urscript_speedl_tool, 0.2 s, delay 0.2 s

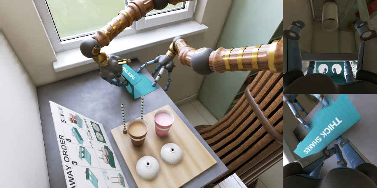R -94 645 704, 39 87 30, -70 49 -51, 0, tips 0 27 161, 32 6 190, -1 36 190, -32 4 190. L 85 772 836, -55 73 -40, 83 48 -27, 195, tips 0 110 179, 110 0 179, 0 -108 179, -108 1 179. Base. Camera 1585, 1 74 68, 100 -1 0

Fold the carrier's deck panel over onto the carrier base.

speedl(in_tool([0.000, -0.109, 0.028, -0.31, 0.01, 0.01]), a=5) # right
rq_move(255) # right
set_thumb([0.000, 0.000, 0.000]) # right
set_index([-0.016, 0.001, -0.004]) # right
set_middle([0.000, 0.000, 0.000]) # right
set_ring([0.000, 0.000, 0.000]) # right
speedl(in_tool([0.000, 0.000, 0.000, 0.00, 0.00, 0.00]), a=5) # left
rq_move(16) # left
set_thumb([0.000, 0.000, 0.000]) # left
set_index([0.000, 0.000, 0.000]) # left
set_middle([0.000, 0.000, 0.000]) # left
set_ring([0.000, 0.000, 0.000]) # left
set_base([0.000, 0.000, 0.00])
